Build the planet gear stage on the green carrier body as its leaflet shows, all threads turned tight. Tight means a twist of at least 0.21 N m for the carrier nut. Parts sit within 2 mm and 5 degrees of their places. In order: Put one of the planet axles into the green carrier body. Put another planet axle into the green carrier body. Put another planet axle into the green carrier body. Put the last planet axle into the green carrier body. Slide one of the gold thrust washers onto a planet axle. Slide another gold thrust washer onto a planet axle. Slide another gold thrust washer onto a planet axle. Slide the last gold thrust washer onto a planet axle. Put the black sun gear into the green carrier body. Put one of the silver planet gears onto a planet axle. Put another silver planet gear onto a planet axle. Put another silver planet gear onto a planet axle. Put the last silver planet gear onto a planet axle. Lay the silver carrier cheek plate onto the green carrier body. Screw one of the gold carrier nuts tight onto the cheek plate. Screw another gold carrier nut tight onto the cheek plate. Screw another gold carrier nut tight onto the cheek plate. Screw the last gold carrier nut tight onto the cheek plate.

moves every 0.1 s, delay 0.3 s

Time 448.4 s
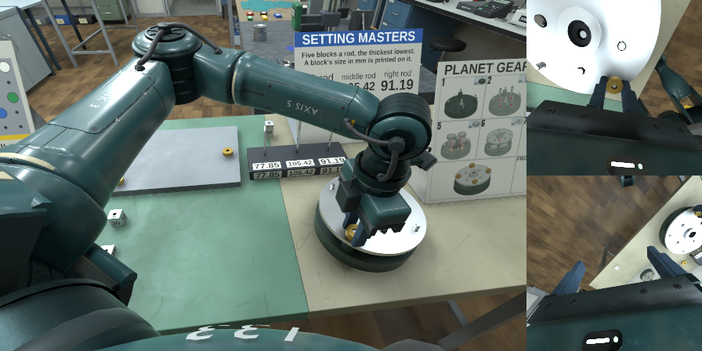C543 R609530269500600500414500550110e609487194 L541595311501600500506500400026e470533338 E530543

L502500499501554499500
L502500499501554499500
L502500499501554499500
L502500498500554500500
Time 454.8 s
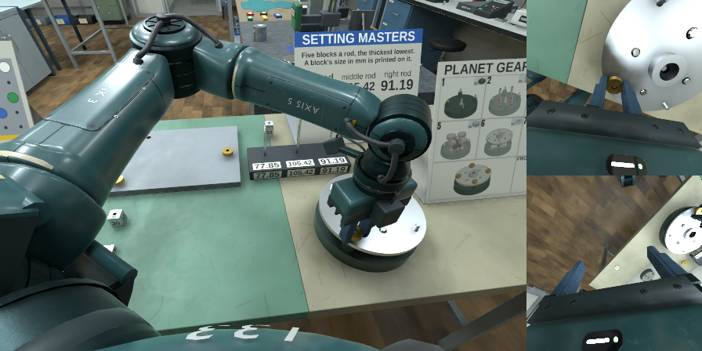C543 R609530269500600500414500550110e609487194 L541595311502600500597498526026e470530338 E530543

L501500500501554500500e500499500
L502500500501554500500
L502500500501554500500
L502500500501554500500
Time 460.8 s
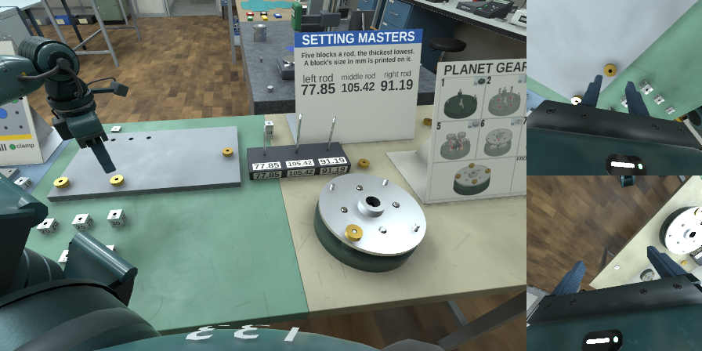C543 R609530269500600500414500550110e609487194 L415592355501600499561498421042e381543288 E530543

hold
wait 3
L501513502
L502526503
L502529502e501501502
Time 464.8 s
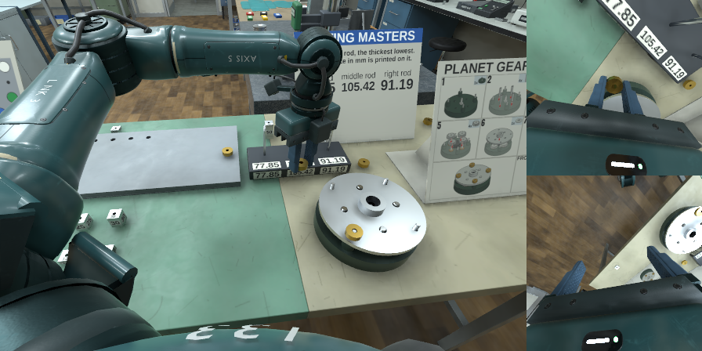C543 R609530269500600500414500550110e609487194 L524586347500600499582501558028e446530339 E530543

L563500495500475500500
L560500495501475500500
L548503497501480499500
L533506499501486499500
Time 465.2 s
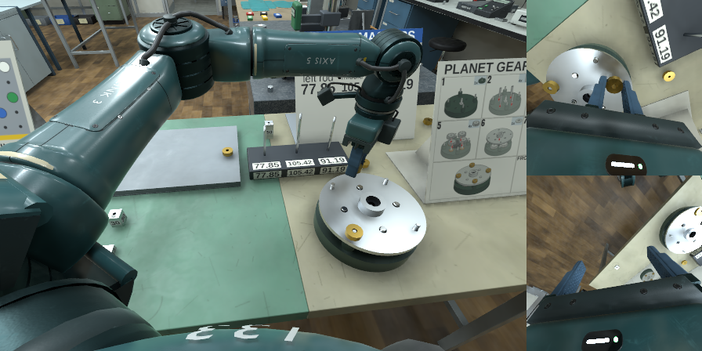C543 R609530269500600500414500550110e609487194 L551586345501600499554501584028e473530337 E530543

L517505500
hold
L500500501500499500500
hold
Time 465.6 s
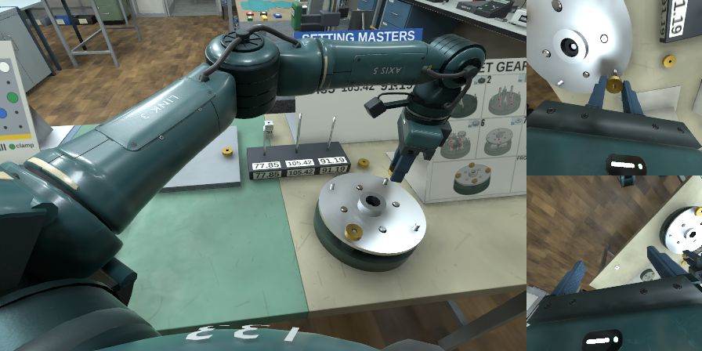C543 R609530269500600500414500550110e609487194 L570588343501600499531501595028e495532328 E530543

L499500501500500500500
hold
hold
hold
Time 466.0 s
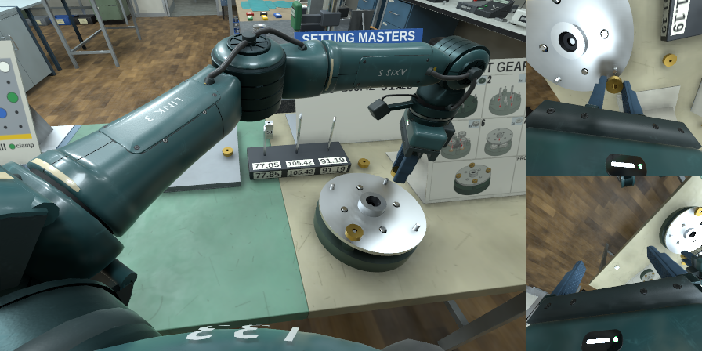C543 R609530269500600500414500550110e609487194 L570588343501600499530500595028e496532327 E530543

hold
L499500500
L497500500
L495501500501500499500
L494502501
L494502501
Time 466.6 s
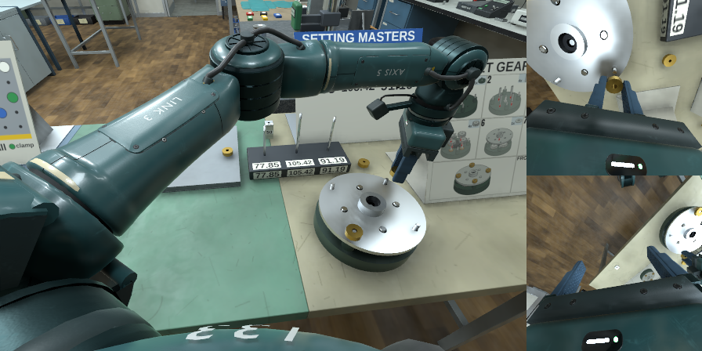C543 R609530269500600500414500550110e609487194 L570588343501600500530500595028e496532327 E530543

L495501501
L495501501
L496502501501500499500
L498504500
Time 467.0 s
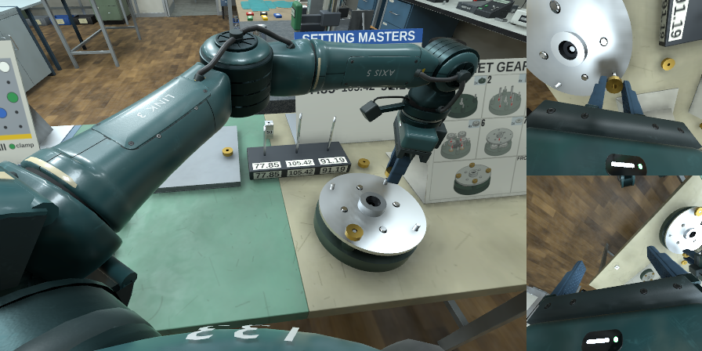C543 R609530269500600500414500550110e609487194 L567589344502600500530499595028e493532329 E530543

L500505500500500500500
L500505500
L500504500
L500505500
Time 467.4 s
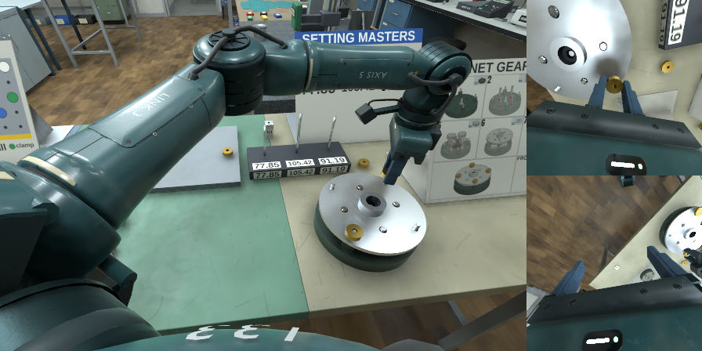C543 R609530269500600500414500550110e609487194 L566590344503600501530498595028e490532331 E530543

L500505500
L500504499
L500503500
hold
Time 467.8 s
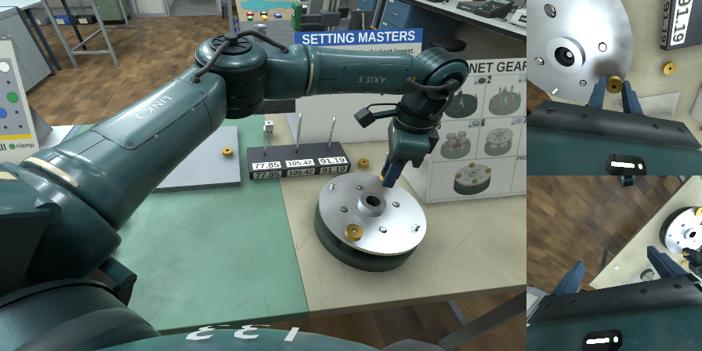C543 R609530269500600500414500550110e609487194 L566592344502600501530498595028e491533331 E530543

hold
L500502500500504500500
L500502500500522500500
L500502500500543500500
L500502500500553500500
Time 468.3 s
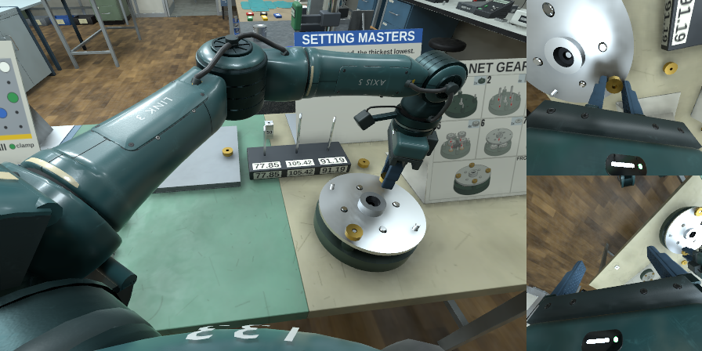C543 R609530269500600500414500550110e609487194 L566593344502600501530498595028e491534331 E530543

L500502500500555500500
L500502500500556500500
L500502500500556499500
L500502500500556499500
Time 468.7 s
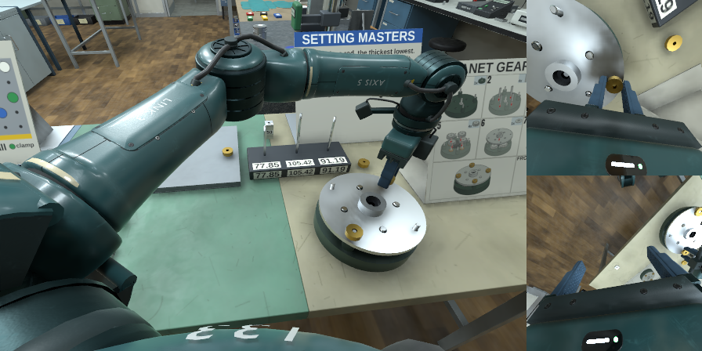C543 R609530269500600500414500550110e609487194 L566593344503600500573498568028e491535331 E530543

L501502500500556500500
L501502500500556500500
L501502500500555499500
L501502500499555499500
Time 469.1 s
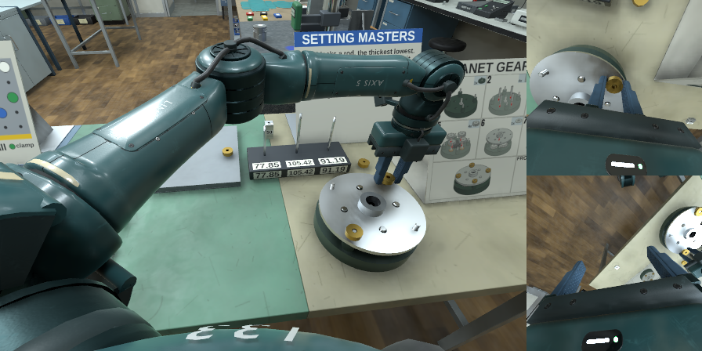C543 R609530269500600500414500550110e609487194 L566593344503600499600497494028e491536331 E530543

L501502500499556500500
L501502500500556499500
L501502500499556499500
L501502500499556499500
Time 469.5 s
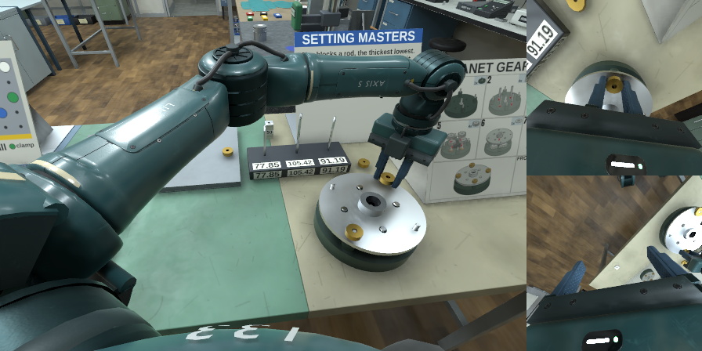C543 R609530269500600500414500550110e609487194 L566593344501600498565497424028e492537330 E530543

L501502500499556499500
L501502499499556500500
L501502499499555500500
L501502499499556500500
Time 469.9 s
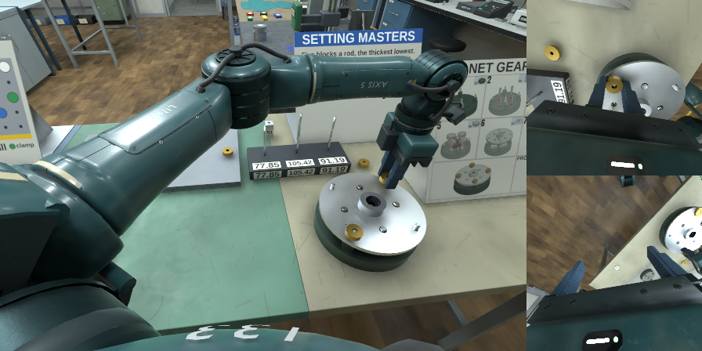C543 R609530269500600500414500550110e609487194 L566593344500600498490498401028e492537330 E530543

L501502499499556500500
L501502499499556500500
L501502499499556500500
L500502499499556500500
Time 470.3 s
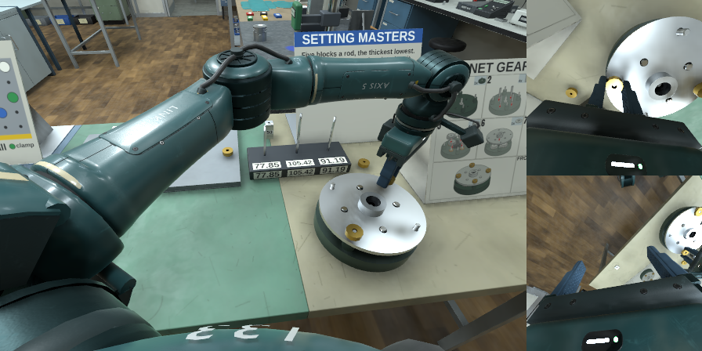C543 R609530269500600500414500550110e609487194 L566593344499600500421499439028e493537330 E530543

L500502499499555500500
L500502499500555500500
L500502499500556500500
L500502499500556500500
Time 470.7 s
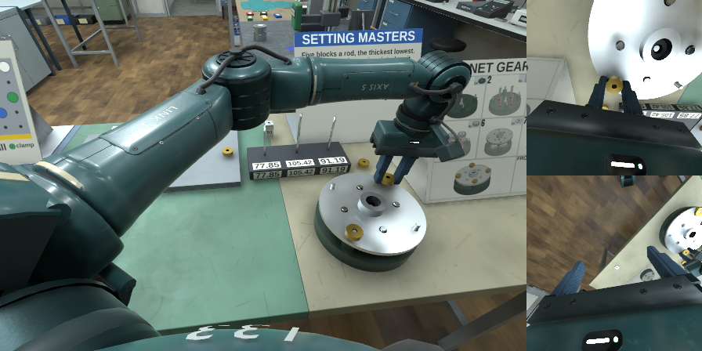C543 R609530269500600500414500550110e609487194 L566593344499600501401499515028e492538330 E530543

L500502499500552500500
L500502499500533501500
L500502500500513501500
hold
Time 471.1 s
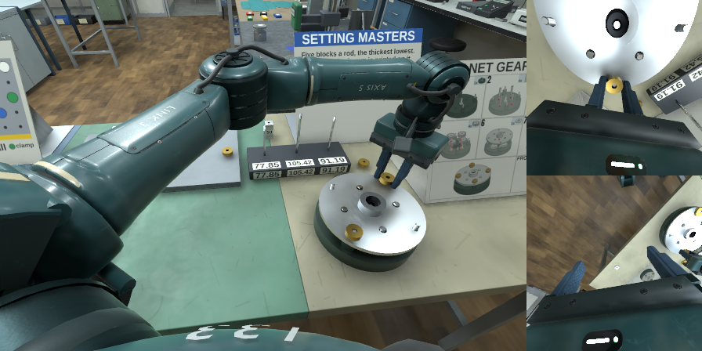C543 R609530269500600500414500550110e609487194 L566593344501600502442499582028e491538331 E530543

L500502500500501500500
hold
hold
L500500500
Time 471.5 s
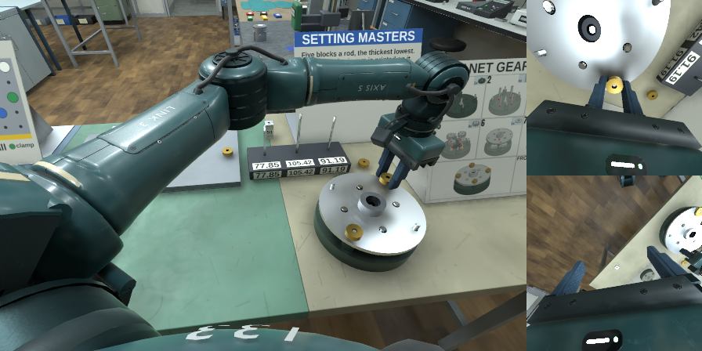C543 R609530269500600500414500550110e609487194 L566593344501600502468499595028e491538331 E530543

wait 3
L500501500500499500511
L500502500500494500500
L500502500500475500500
L500501500500456499500
L500500500500446499500
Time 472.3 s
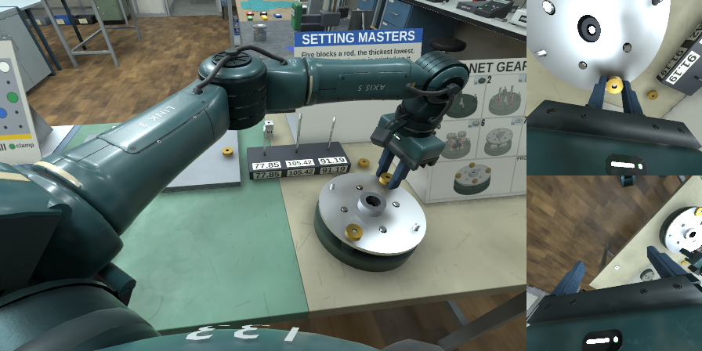C543 R609530269500600500414500550110e609487194 L566593344501600502468499595028e491538331 E530543

L500500500500443499500
L500500500500443499500
L500500500500444499500
L500500500500443499500
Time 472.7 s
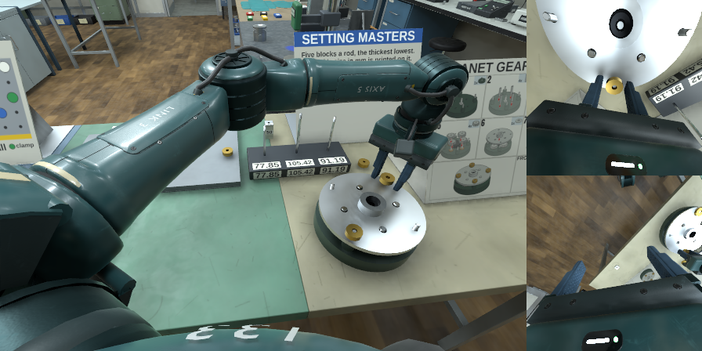C543 R609530269500600500414500550110e609487194 L566594344501600502423500564039e491538331 E530543

L500500500500443499500
L500500500500443499500
L500500500500444499500
L500500500500443499500
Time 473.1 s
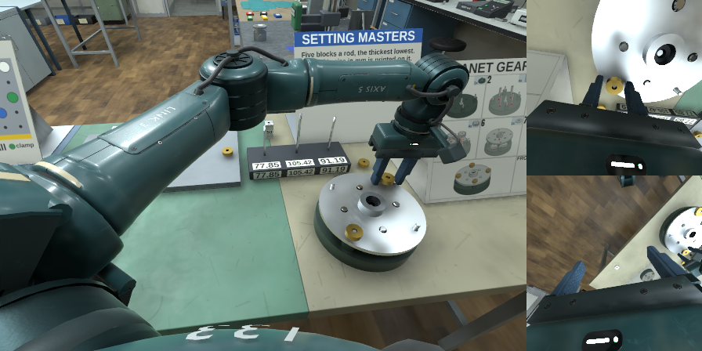C543 R609530269500600500414500550110e609487194 L566594344501600502401501486039e491538330 E530543

L500500500500443498500
L500500500500443498500
L500500500500443499500
L500500500500443499500
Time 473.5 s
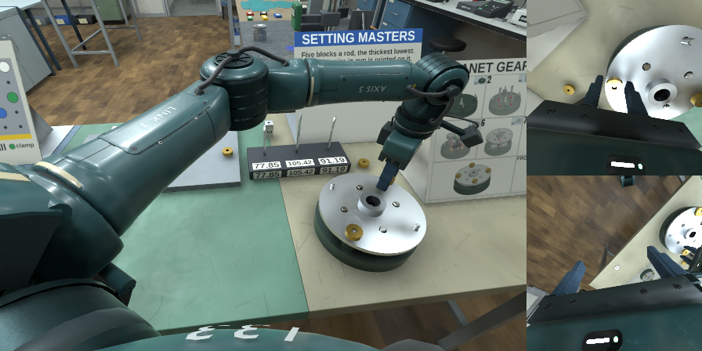C543 R609530269500600500414500550110e609487194 L566594344501600502444502417039e492538330 E530543

L500500500500444499500
L500500500500444499500
L500500500500444499500
L500500500500443499500
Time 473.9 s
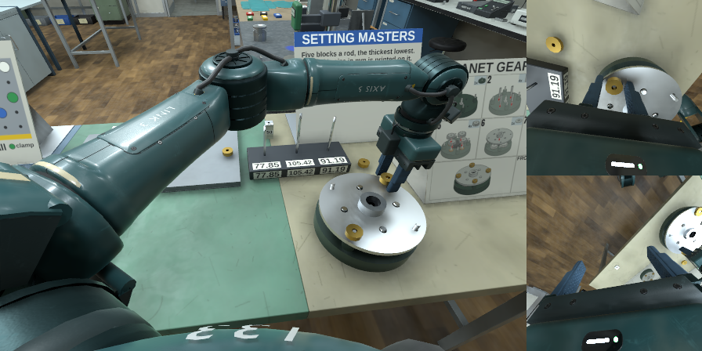C543 R609530269500600500414500550110e609487194 L566594344501600502524501403039e491538331 E530543

L500500500500443499500
L500500500500443499500
L500500500500443499500
L500500500500443499500
